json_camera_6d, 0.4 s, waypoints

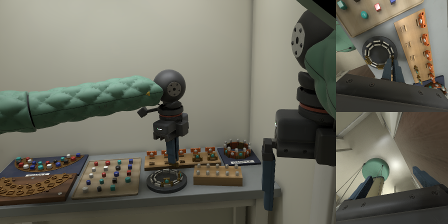R 194 119 384, 5 95 30, 96 3 -26, 110. L 15 130 848, 6 95 29, 55 -28 79, 6. Base. Camera 1256, -6 -95 -30
{"right": {"position": [0.194, 0.119, 0.384], "rotation": [0.257, -0.299, 0.919, 0.965, 0.026, -0.262], "gripper": 0.110}, "left": {"position": [0.015, 0.130, 0.848], "rotation": [-0.831, -0.117, 0.544, 0.553, -0.277, 0.786], "gripper": 0.006}, "base": [0.000, 0.000, 0.000]}

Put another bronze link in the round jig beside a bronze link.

{"right": {"position": [0.194, 0.119, 0.384], "rotation": [0.257, -0.300, 0.919, 0.965, 0.025, -0.262], "gripper": 0.110}, "left": {"position": [0.016, 0.148, 0.853], "rotation": [-0.831, -0.117, 0.544, 0.554, -0.277, 0.785], "gripper": 0.000}, "base": [0.000, 0.000, 0.000]}
